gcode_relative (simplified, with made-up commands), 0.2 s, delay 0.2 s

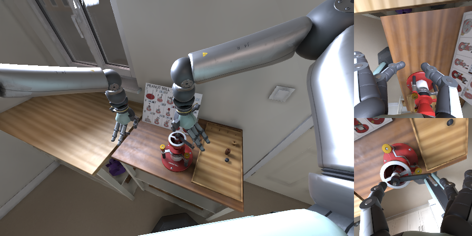R 453 -89 255, -6 -6 -100, -72 -69 9, 118, tips 0 -69 145, 23 102 129, 0 67 147, -23 103 129. L 583 188 184, 0 0 -100, 79 -62 0, 34, tips 0 27 145, 23 -101 131, 0 -25 147, -23 -101 130. Base. Camera 137 -10 699, 70 -9 -71, -13 -99 0

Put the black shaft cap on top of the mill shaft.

T1 G91 G1 X-3.8 Y-19.8 Z-0.8 A0.5 B-0.2 C-0.1 S108.5
T1 M100 (thumb) 0.0 4.6 -0.6
T1 M100 (middle) 0.0 -4.4 -0.1
T1 M100 (ring) 0.0 1.3 -0.3
T2 G91 G1 X-0.3 Y0.2 Z0.1 A0.0 B0.0 C0.0 S33.6
